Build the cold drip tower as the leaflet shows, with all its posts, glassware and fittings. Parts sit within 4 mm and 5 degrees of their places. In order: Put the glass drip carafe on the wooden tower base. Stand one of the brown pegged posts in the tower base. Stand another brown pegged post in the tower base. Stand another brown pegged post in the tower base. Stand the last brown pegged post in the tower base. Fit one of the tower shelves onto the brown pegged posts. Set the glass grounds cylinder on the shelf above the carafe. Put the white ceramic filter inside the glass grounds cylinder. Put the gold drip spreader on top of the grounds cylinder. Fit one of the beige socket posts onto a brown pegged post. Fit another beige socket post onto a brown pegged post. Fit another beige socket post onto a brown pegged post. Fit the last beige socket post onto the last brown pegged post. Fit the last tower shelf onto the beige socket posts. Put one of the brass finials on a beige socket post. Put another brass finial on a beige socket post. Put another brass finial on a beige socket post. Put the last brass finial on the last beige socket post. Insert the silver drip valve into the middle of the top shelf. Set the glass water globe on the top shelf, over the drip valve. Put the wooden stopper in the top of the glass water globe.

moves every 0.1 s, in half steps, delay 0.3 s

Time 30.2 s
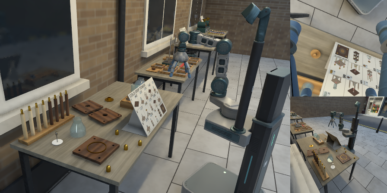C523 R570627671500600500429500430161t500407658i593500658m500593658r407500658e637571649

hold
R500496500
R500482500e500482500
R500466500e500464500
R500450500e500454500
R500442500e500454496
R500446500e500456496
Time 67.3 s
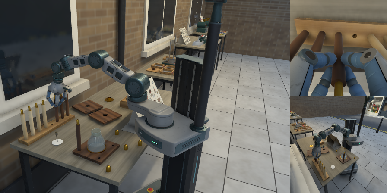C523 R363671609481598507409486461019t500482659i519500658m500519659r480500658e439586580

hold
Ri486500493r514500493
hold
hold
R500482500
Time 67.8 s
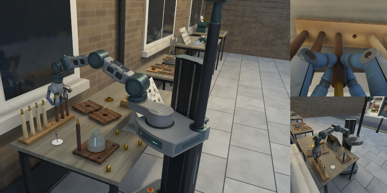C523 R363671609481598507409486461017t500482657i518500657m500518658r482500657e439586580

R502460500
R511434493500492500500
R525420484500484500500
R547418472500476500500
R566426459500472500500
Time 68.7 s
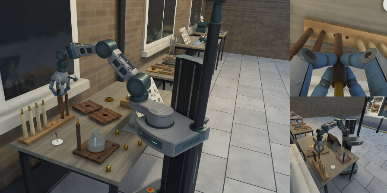C523 R376648601479598504419486442017t500482657i518500657m500518658r482500657e455566576

R592508431498468498500
R592516433498470498500
R594520436500472498500
R596524438500474498500
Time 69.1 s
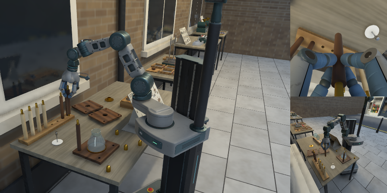C523 R394647586479598499435485425017t500482657i518500657m500518658r482500657e473555573

R596526438498476498500
R593526442498478498500
R591524443500480498500
R585522447500482498500e558492499
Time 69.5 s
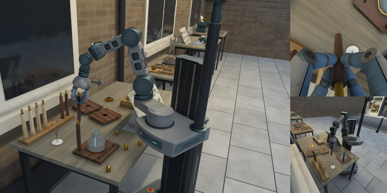C523 R414652573480598495451486414017t500482657i518500657m500518658r482500657e488550569

R566518459498488498500
R546512474498494498500
R521506486
R507502493
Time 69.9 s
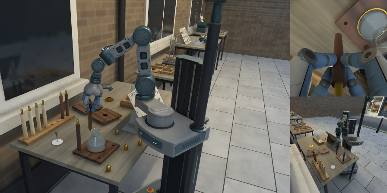C523 R431656563481598493461486409017t500482657i518500657m500518658r482500657e501548568

hold
hold
R500500500500498500500
hold
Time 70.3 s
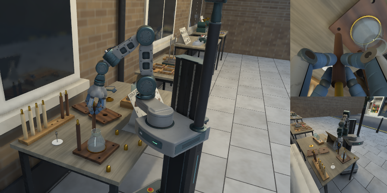C523 R434657561482598493462486409017t500482657i518500657m500518658r482500657e502548568

hold
R500506500
R500516500e489504507
R502530500e481506510
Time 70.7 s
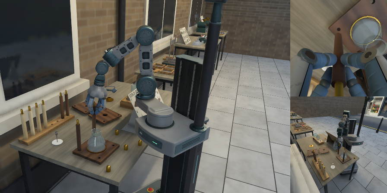C523 R434657561482598493463486408017t500482657i518500657m500518658r482500657e502548568

R504536500e477508508
R502532498
R502524498
R502512500
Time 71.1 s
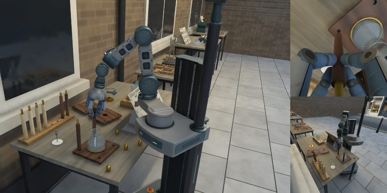C523 R435663561482598493463486408017t500482657i518500657m500518658r482500657e499549569

hold
hold
hold
R500500498
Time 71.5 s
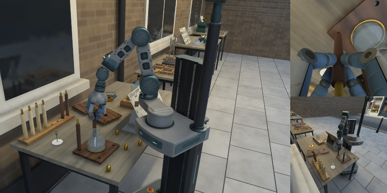C523 R435666561482598493463486408017t500482657i518500657m500518658r482500657e496550569

R500502498
R498504498
Re500506504
R500504500
R502506500
R500510500
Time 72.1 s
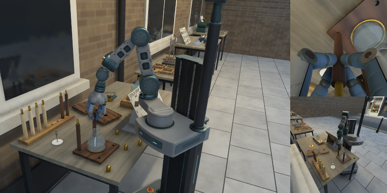C523 R434667560482598493463486408017t500482657i518500657m500518658r482500657e496550570

R500512500
R500510500
R500510500
R500512500
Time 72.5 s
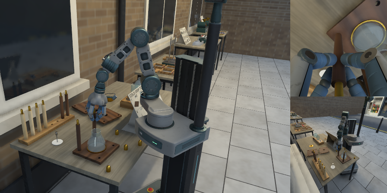C523 R435669560482598493463486408017t500482657i518500657m500518658r482500657e494551570

R500512500
R500508500
hold
R502500500
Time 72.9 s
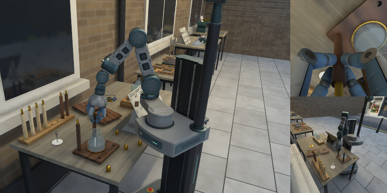C523 R435671560482598492463486408017t500483657i518500657m500518658r482500657e492552569

hold
hold
R500500500
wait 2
Rt500505498i493500497m500491496r507500497
Rt500499500i501500500m500501500r501500500
Rt500498500i502500500m500502500r498500500
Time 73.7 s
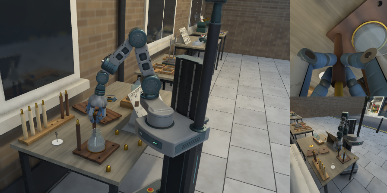C523 R435671560482598493463486408019t500482657i519500657m500519658r481500657e492551569

Rt500496500i504500500m500504500r496500500
Rt500494500i506500500m500507500r494500500
Rm500506499r494500500
Rm500503499r497500500
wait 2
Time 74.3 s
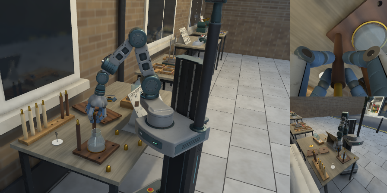C523 R435671560482598493463486408031t500476657i524500657m500525658r476500657e492551569

hold
R500482500t500496500i504500500m500504500r496500500
R500462500
R500434500
R500412500500502500500
R496398502498506498500
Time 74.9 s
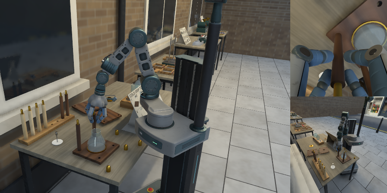C523 R435669560482598493463486408036t500473657i527500657m500527657r473500657e495550570

R492396505498510496500
R472404520499518492500
R453414536499526488500
R434434551501532484500
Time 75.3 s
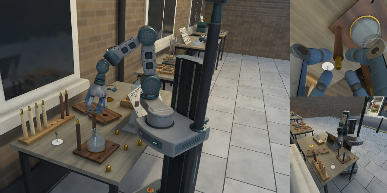C523 R434650561482598493460486409040t500471658i529500657m500529657r471500657e509548570

R421454560503532482500
R412478563503532482500
R408494567505532484500
R408506569505532488500e388536515
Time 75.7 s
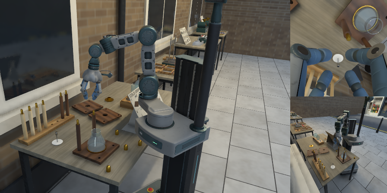C523 R424634569489599495443490419040t500471658i529500657m500530657r471500657e498549570

R410514567505530492500
R412520569504528500500
R412524567505526506500
R416526569507524513500
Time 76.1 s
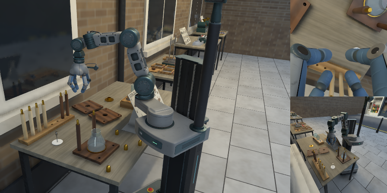C523 R406632583499600499425499434040t500471658i529500657m500530657r471500657e474556573

R420530572507522517500
R423534576506518519500
R429538578508516519500
R433538577507514517500
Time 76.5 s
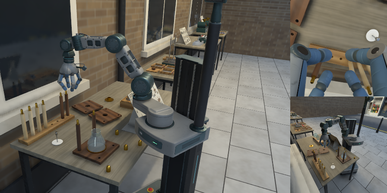C523 R389637597495600502415497448040t500471658i529500657m500530657r471500657e459565577

R440536573505514514500e457562535
R451530558
R468522542501506506500
R482512519
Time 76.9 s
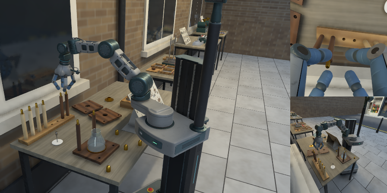C523 R374644613485599507410489458040t500471658i529500657m500530657r471500657e450576583

hold
hold
hold
hold
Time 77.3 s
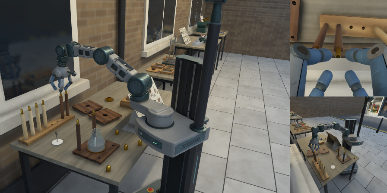C523 R368648620482598508409487461040t500471658i529500657m500530657r471500657e446582585

R500512502
R500528502
R500552502
R500568500
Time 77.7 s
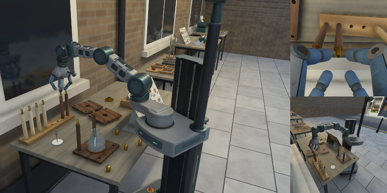C523 R368649620482598508409486461040t500471658i529500657m500530657r471500657e446582585

R500576498
R500574498
R500558500
R502538500
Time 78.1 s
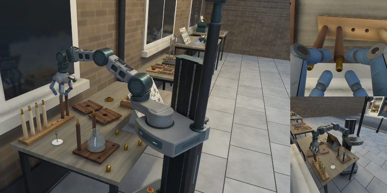C523 R368662620482598508409487461040t500471658i529500657m500530657r471500657e445585586

R500518500
R500506500
hold
Rt500506500i495500500m500495500r505500500
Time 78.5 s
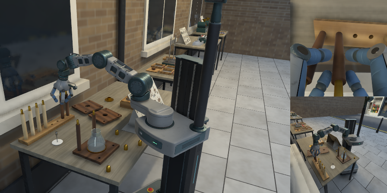C523 R368671620482598508409487461040t500471658i529500657m500530657r471500657e444588587

Rt500512500i489500500m500489500r511500500
Rt500512500i489500500m500489500r511500500
Rt500506500i489500500m500488500r511500500
Rt500503500i495500500m500498500r505500500
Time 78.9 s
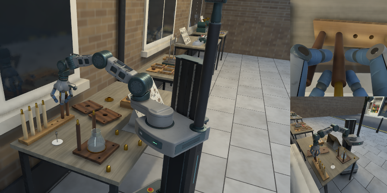C523 R368671620482598508409486461030t500477658i525500657m500525657r475500657e444588587

Rt500504498i497500498m500497498r502500498
Rt500508496i492500495m500491495r508500495
Rt500511494i486500492m500485492r514500492
Ri485500492m500484492r514500493
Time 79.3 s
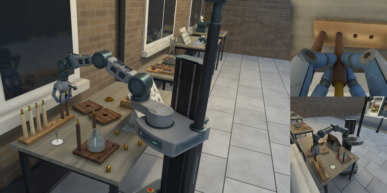C523 R368671620482598508409486461020t500482658i519500658m500520658r481500658e444588587

hold
hold
R500482500
R500462498
R503436492
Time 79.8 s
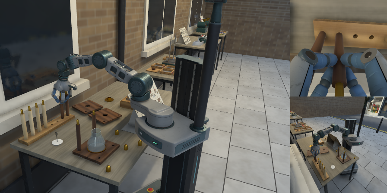C523 R368671620482598508409487461017t500483657i518500657m500519657r482500657e444588587

R508420481e519466490
R516418457500498498500e528452476
R523428436500496498500
R529444416
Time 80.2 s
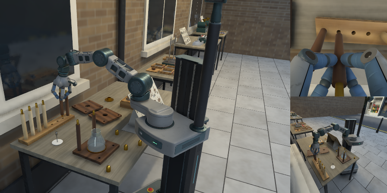C523 R369659618482598509409486461017t500483657i518500657m500519657r482500657e446582585

R534460407500498500500
R536472401500496500500
R537482397
R537488397498496498500
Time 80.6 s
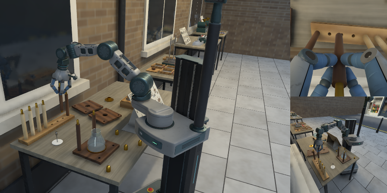C523 R374647603481598509410486459017t500483657i518500657m500519657r482500657e455569577

R537492399498496498500e535472463
R537494399500496498500e535478465
R537496397500496498500
R537496397498496498500
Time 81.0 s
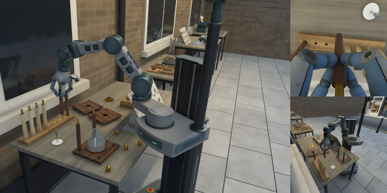C523 R382644581481598508411486457017t500483657i518500657m500519657r482500657e463561568

R539498397498496498500
R541500399500496500500
R541504399500494500500
R541506399
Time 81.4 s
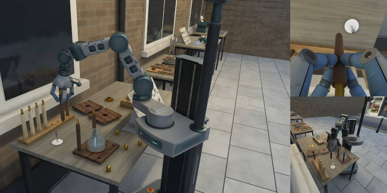C523 R390644560481598507412487454017t500483657i518500657m500519657r482500657e470556560

R542508401498496498500
R546510402500496498500
R552514406500496498500
R561518415500496500500
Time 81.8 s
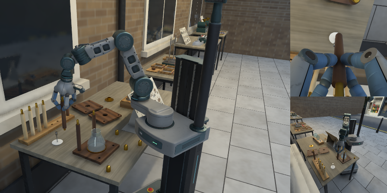C523 R399645538481598507414487451017t500483657i518500657m500519657r482500657e475553553

R570520426498496500500
R585520445498496500500
R595522464500496498500
R604522481500496498500
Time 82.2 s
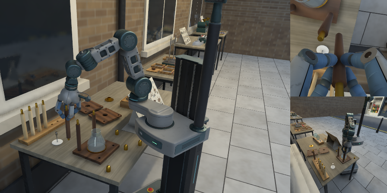C523 R411648520481598507415487449017t500483657i518500657m500519657r482500657e479552548

R605522491500496498500
R601522494
R595522496498498498500
R573516496
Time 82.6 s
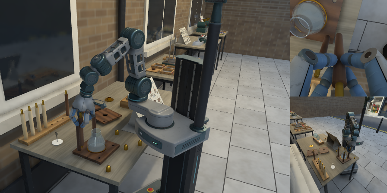C523 R432653515480598506416487447017t500483657i518500657m500519657r482500657e489549551

R548510498500498498500e521502512
R524506498
R510502501
hold
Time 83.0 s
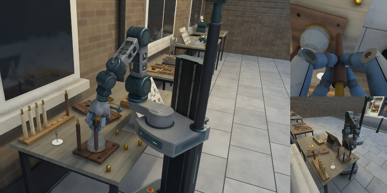C523 R448657514480598505417486446017t500483657i518500657m500519657r482500657e494548556

hold
hold
R500508498
R502518498t500509496i486501493m500484491r513501493
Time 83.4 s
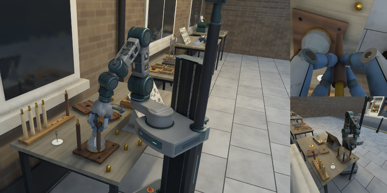C523 R449657514481598506417487446017t500483657i518500657m500519657r482500657e495549556

R504530498
R504536500
R502532500
R500522500
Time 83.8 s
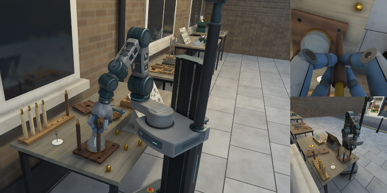C523 R449661514481598506417487446017t500483657i518500657m500519657r482500657e494549553

R502512500
hold
hold
hold
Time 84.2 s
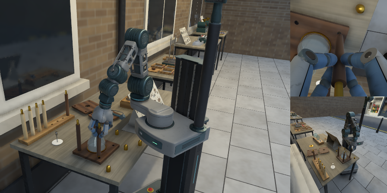C523 R450666514481598506417487446017t500483657i518500657m500519657r482500657e491550550

hold
R504502502
R506504502
hold
R500504500
R500508500e502506494
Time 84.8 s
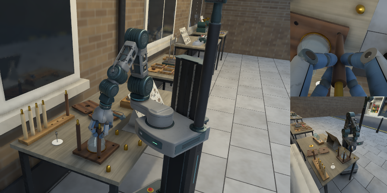C523 R450666514481598506417487446017t500483657i518500657m500519657r482500657e492550550

R500510500
R500510500
R498510500
R500512500
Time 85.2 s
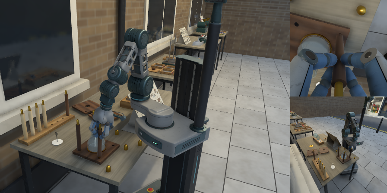C523 R450668514481598506417487446017t500483657i518500657m500519657r482500657e492551549

R502510500
R500510500
R500508500
R500504500
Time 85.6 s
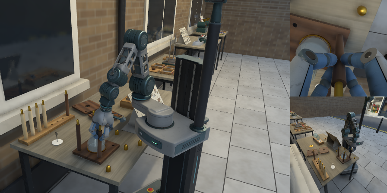C523 R450670514481598506417487446017t500483657i518500657m500519657r482500657e490551547

R500500500
hold
hold
Rm500485493
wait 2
